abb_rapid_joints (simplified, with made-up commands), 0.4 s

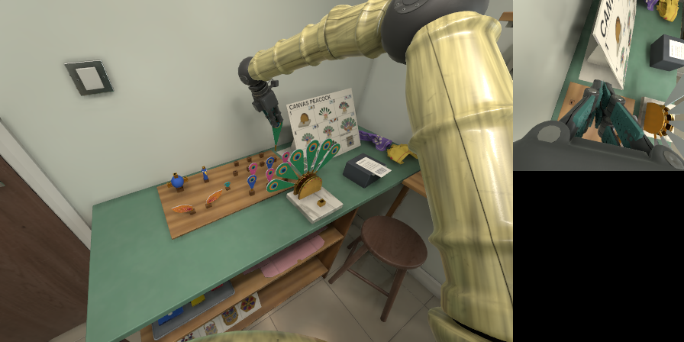R joints 128 5 38 73 -66 -74 108, 931 -83 222, 25 -43 -87, -87 -50 0, 2. Torso joints 496. Base. Head 0 39. Camera 136 0 596, 78 0 -63, 0 -100 0
MoveAbsJ [127.7,5.1,38.3,72.9,-66.0,-74.1,108.0], v10, fine, tool0;
g_MoveTo 2.0;
Set_torso [495.9];
Set_base [0.0,0.0,0.0];
Set_head [-0.1,38.9];

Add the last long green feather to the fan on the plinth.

MoveAbsJ [129.5,10.9,40.9,72.1,-61.8,-76.4,101.5], v200, fine, tool0;
g_MoveTo 0.0;
Set_torso [496.8];
